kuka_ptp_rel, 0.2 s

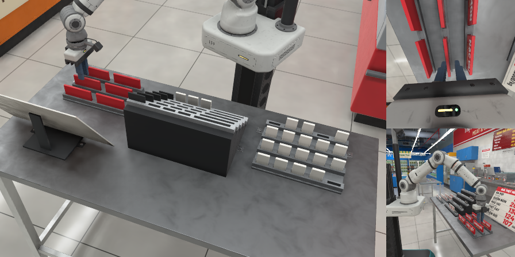R joints 25 52 79 0 49 46, 646 -271 78, 1 -1 -100, 94 33 0, 20. Torso joints 533. Base. Camera 1303 768 957, -56 -44 -70, -64 77 3

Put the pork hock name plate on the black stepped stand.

PTP_REL {A1 0.27, A2 0.32, A3 1.47, A4 -0.01, A5 -1.78, A6 -0.26}
